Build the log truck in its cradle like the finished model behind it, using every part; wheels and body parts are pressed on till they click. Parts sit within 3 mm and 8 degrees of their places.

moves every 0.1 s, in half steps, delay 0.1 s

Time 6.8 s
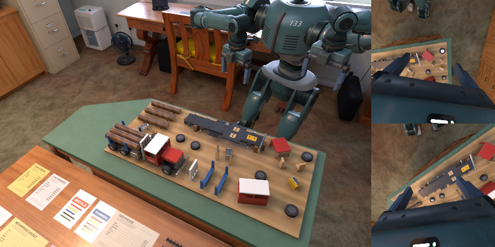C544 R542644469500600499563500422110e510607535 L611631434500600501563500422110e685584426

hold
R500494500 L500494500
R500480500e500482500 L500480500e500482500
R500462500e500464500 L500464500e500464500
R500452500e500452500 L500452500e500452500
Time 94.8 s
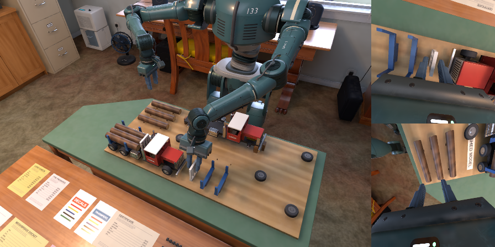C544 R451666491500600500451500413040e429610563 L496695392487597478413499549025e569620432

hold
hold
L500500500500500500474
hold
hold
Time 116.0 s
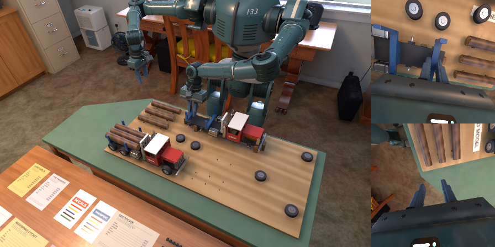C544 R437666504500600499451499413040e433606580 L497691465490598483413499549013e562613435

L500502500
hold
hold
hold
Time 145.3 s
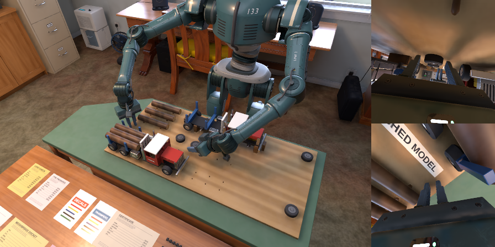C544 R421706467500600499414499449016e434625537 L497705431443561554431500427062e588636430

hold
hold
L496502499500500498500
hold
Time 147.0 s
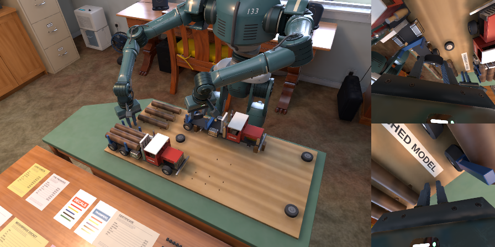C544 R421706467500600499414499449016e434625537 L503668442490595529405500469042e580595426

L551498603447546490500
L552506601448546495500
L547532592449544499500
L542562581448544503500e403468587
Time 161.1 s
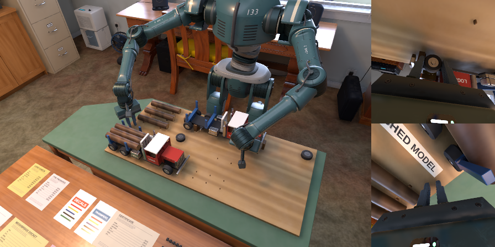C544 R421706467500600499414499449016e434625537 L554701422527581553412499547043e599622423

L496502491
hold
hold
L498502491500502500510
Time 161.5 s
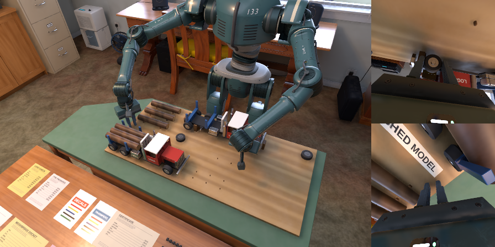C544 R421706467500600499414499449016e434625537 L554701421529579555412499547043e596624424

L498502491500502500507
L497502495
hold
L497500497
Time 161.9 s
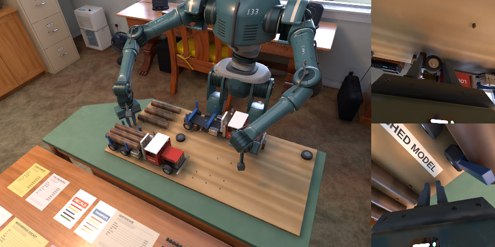C544 R421706467500600499414499449016e434625537 L554701421529579554412499548050e595624424

L492488488
L488472479
L486456470496504501500
L493448466489508506512
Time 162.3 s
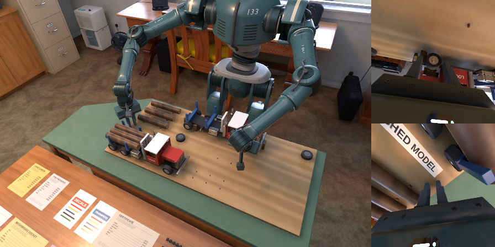C544 R421706467500600499414499449016e434625537 L553697418529579554413499548050e594622424

L520456463474518515500
L549472462462526524500e608436485
L568486462459532530500
L568494462462532535500
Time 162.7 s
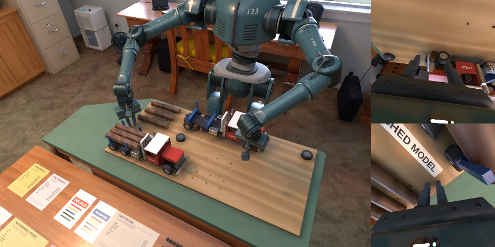C544 R421706467500600499414499449016e434625537 L559688410524592532421500561062e606612421

L569502464464534535500
L569502466465534537500
L570502472467534540500
L572502479470532543500
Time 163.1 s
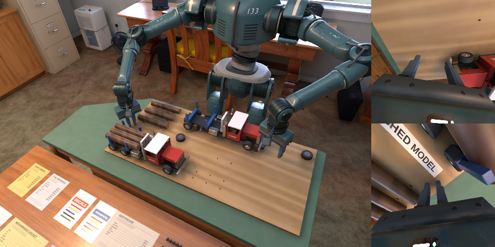C544 R421706467500600499414499449016e434625537 L574688403502600502438500578062e634606426

L576502488474532543500
L575502496478532544500
L571502505480530543500
L568502509483528541500
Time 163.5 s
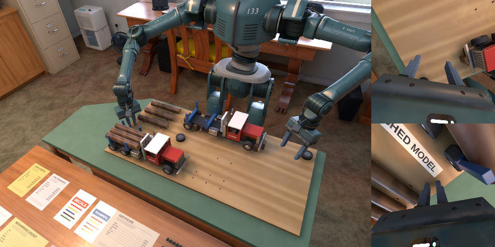C544 R421706467500600499414499449016e434625537 L590688402469594487458499591062e662607444

L561504511488526538500
L553506510490524535500
L549508511491522531500
L546510512493522531500
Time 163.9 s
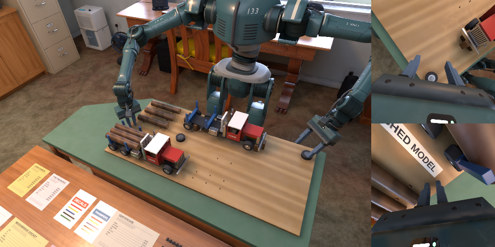C544 R421706467500600499414499449016e434625536 L603688405443581486474499597062e674605461

L540518513495522534500
L534528512494522536500
L530532511495522534500
L520528504496518530500
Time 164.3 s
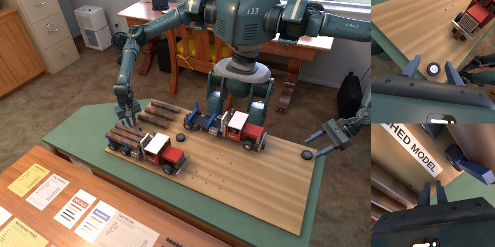C544 R421706467500600499414499449016e434625536 L613693408424565493489498599062e675606463

L508524502497514524500
L498518500497508514500
hold
hold
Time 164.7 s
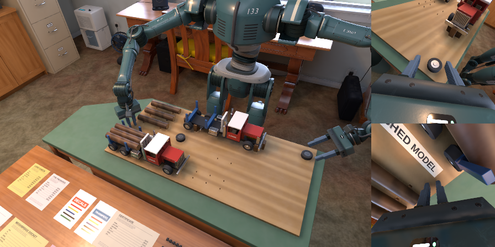C544 R421706467500600499414499449016e434625537 L615698408415553498497500600062e670608454

hold
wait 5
L496510507
L493520515502498498500
L487528513
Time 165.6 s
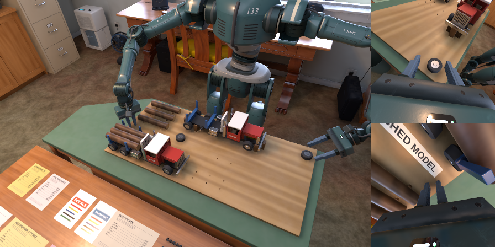C544 R421706467500600499414499449016e434625537 L615698409415553498497500600062e670609454

L483530502e488516489
L486524499
L490516498
L493508496
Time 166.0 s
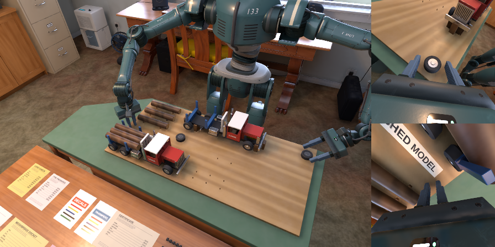C544 R421706467500600499414499449016e434625537 L612704411416554498497499600062e668611452

hold
hold
L498500500500500500470
hold
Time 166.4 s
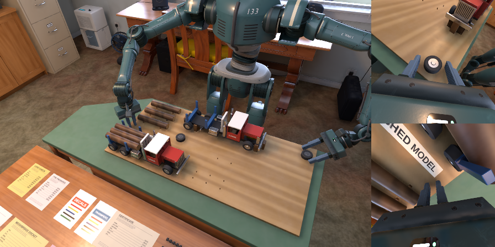C544 R421706467500600499414499449016e434625537 L612705411416553498497499600062e667612451

hold
hold
hold
hold
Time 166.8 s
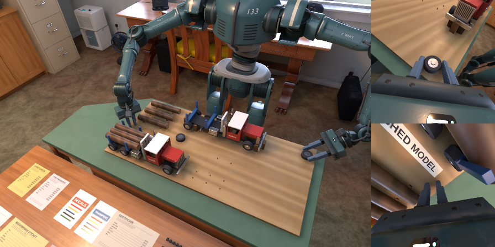C544 R421706467500600499414499449016e434625537 L612705411415553498497499600043e667612451

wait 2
L497484497
L493466505
L468448532506512499500
L443442563512524501500
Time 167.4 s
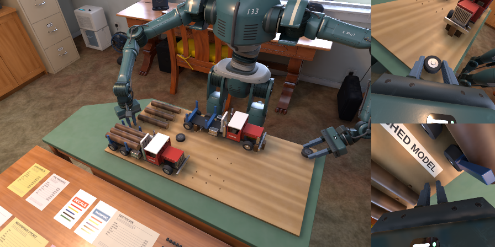C544 R421706467500600499414499449016e434625537 L611700412416553498497499600043e669610453

L424450584514534501500
L420464593516538500500
L419476599516540500500
L418484603513544499500
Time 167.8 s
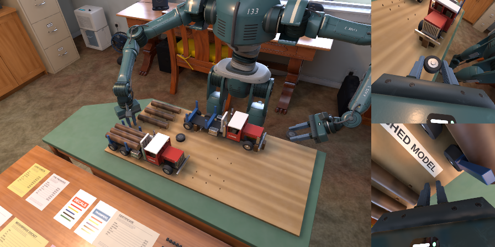C544 R421706467500600499414499449016e434625537 L595690430418552524521489597043e672607458

L422492604511546498500
L424494606509550498500
L429498609505554495500e448516439
L433500610499558494500
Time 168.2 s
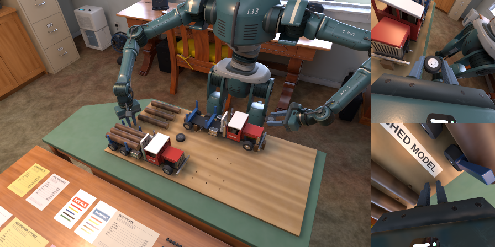C544 R421706467500600499414499449016e434625537 L579688453432550554553482583043e667610450

L441500610493566492500
L451500610488572489500
L464500597478576487500e374494419
L476500581468578487500
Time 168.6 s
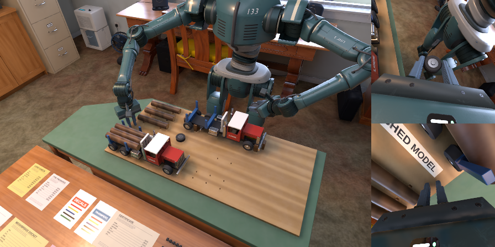C544 R421706467500600499414499449016e434625537 L568688476469557576585481549043e650613435

L490500553458578487500
L502500527451574489500
L508500502449566491500
L508500481446558492500e371438492
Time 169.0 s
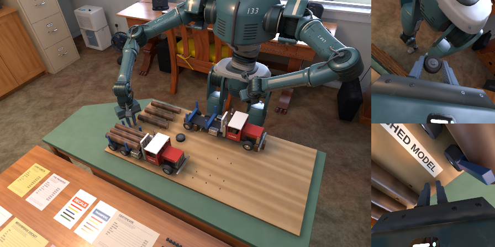C544 R421706467500600499414499449016e434625536 L568688486513580559598481503043e619607422

L508500465446552496500
L506500452445548498500
L504500444447544501500
L502500437447542501500
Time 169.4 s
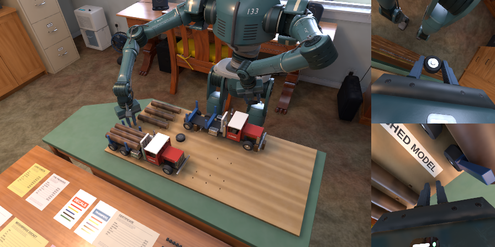C544 R421706467500600499414499449016e434625537 L570688479530594515594474476043e595595422

L501502431448538503500
L499506428447536507500
L496512423447536509500e454526514
L494520423447536509500e480566498
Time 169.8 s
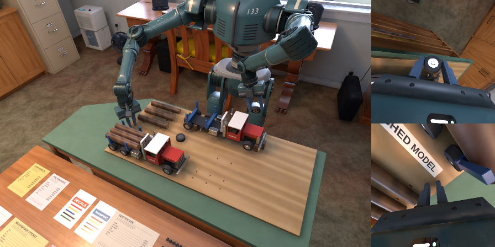C544 R421706467500600499414499449016e434625537 L571689465525592471586465462043e580589427

L494538425451532510500e498596491
L493552431457528509500e501594496
L489546448474516507500e504562499
L487532466489506502500e509528496
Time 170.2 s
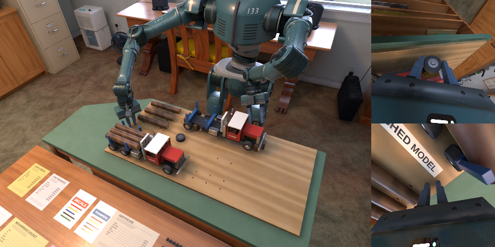C544 R421706467500600499414499449016e434625537 L570697450509578438579457457043e577605426

L490518479e509508496
L494510490e505502497
Le505502497
L498502498
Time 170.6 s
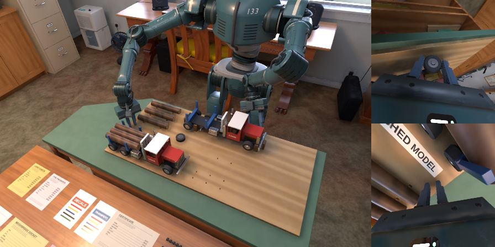C544 R421706467500600499414499449016e434625537 L568700447508577437579457457043e578609426

L498502498
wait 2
L497502497
L497502495
L496502491
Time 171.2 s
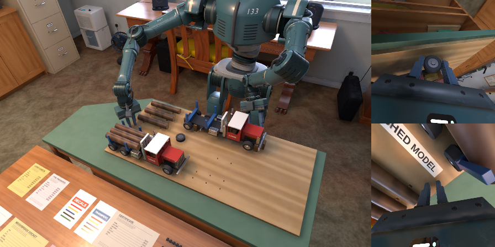C544 R421706467500600499414499449016e434625537 L568700447508577437579457457043e579609426

L495502487
L491502484e516498493
L489500485e520502492
L492500490
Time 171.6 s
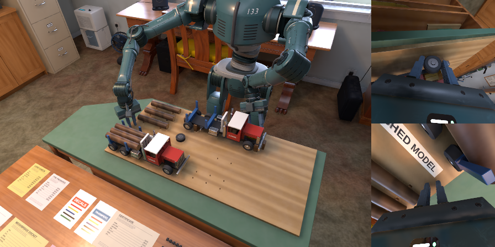C544 R421706467500600499414499449016e434625537 L568701445508577437579457457043e580608425

hold
hold
hold
L486502479e518498494
L478502462e535500489
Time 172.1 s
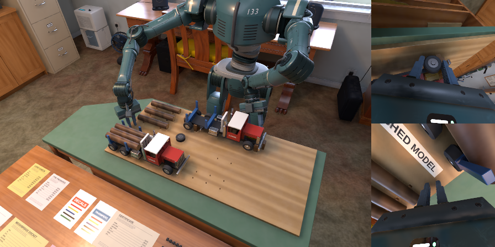C544 R421706467500600499414499449016e434625537 L567701444508577437579457457043e582609425

L479500463e528498492
Le511494496
hold
hold
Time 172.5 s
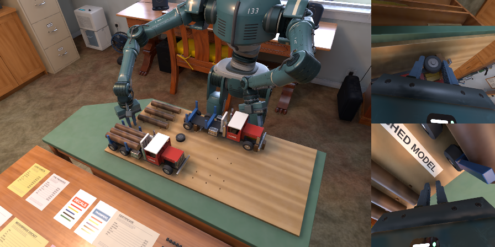C544 R421706467499600498414499449015e434625536 L566701442510579440579457456043e587609424

L491500486
L500500500
L501500504
hold
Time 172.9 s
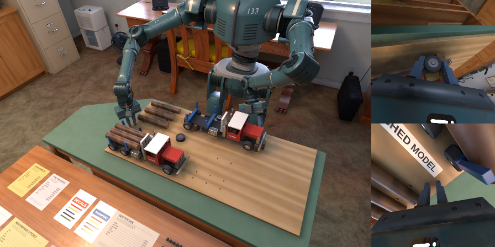C544 R421706467500600499414499449016e434625536 L566701442508578438579457456043e586610424

hold
L500500502500500498510
L500500502500498498507
hold
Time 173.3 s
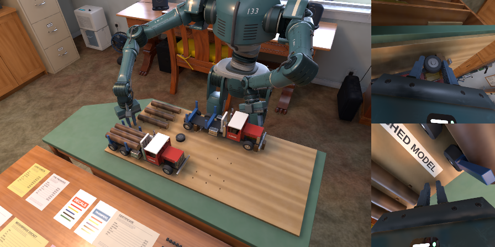C544 R421706467500600499414499449016e434625537 L566701443508577437579457457043e586610424

L498500500500500500500
R504524501 L498500502
R504510501 L496488509
R503490503 L494474519
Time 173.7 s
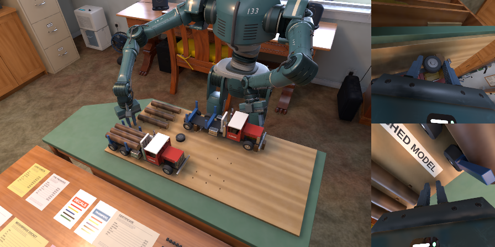C544 R421706467500600499414499449016e434625536 L567700443508577437579457457050e586611424

R503462503 L494460525504500501500
R503436503500498500500 L501454525510502500500
R523432517500490500500 L512458503524502501500
R548444533500480500532 L520464476539502500500e650442478
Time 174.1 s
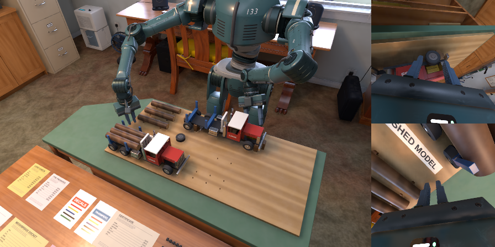C544 R422699467500600499415500448016e432622539 L566693448508579440579458455050e585606424

R573466551500472500500 L527466459545502502500e703452489
R591484563500466500500 L533462454546500504500e709470517
R596498568502464500500 L533456450548496506500e697488543
R595502570502466498500 L537448443548490506500e672498558
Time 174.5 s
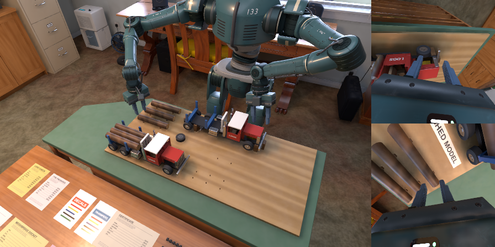C544 R435691477500600499426499433037e430617550 L571685441506594466579475444050e621596423

R598506568500466498500 L548442431543486507500
R594510566500466498500 L551436427535484508500
R571520548500474498500 L544444438523486505500
R543526530500482498500 L535458454512488503500
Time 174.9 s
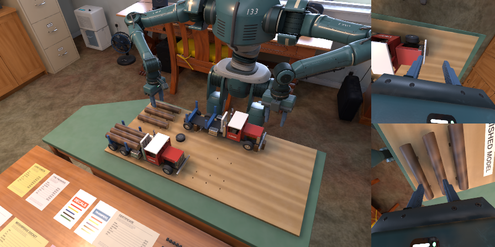C544 R455692491500600499445499417048e430617559 L580672427501600496585497448050e651595435

R519522514500490500500 L518478473
R505510505500496500500
R502504500 L502500500
hold
